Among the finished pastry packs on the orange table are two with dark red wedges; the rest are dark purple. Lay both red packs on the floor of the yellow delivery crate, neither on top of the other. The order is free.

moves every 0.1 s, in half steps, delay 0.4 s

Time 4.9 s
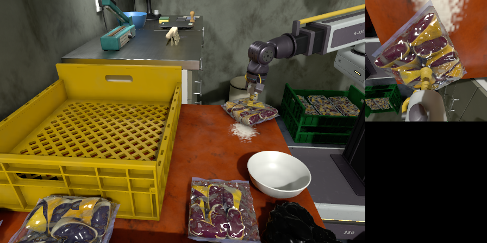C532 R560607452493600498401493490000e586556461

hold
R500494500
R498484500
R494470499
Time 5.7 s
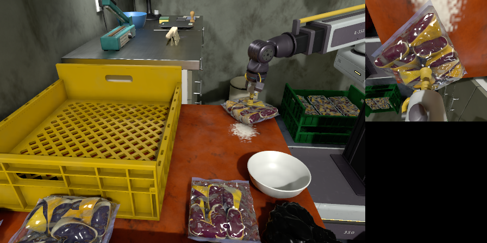C532 R559605452494600498401493490000e586555461

R443424487489504529500
R439432488489506531500
R445442489488506527500
R463464493492506517500
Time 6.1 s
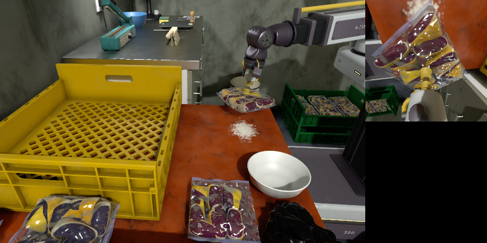C532 R553593450486599495401486491000e584546461

R486486497497502508500
R498498500
hold
hold
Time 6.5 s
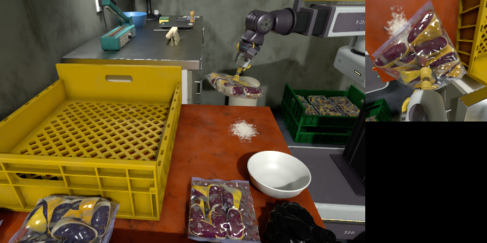C532 R542580448468594488406467496000e582537462

R463496493498500504500
R422492485497502508500
R394480480495504514500
R392470478494506517500
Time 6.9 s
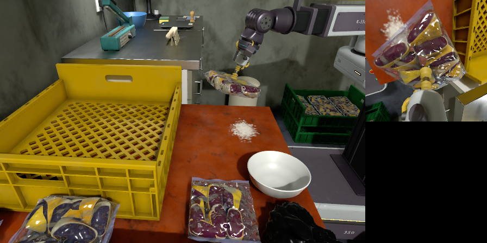C532 R541580448466593488406465497000e581536462

R392460478491510515500
R390458478489514511500
R390460478488518505500
R390464478488522501500
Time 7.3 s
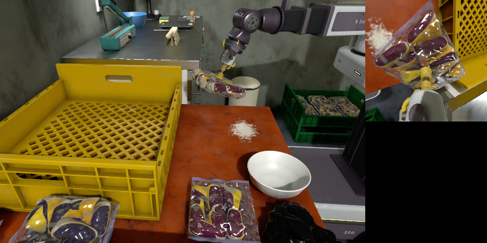C532 R526577445459590487409459499000e571535460

R387474476486524499500
R388484478486526499500
R388504478487526495500
R392522478491524489500
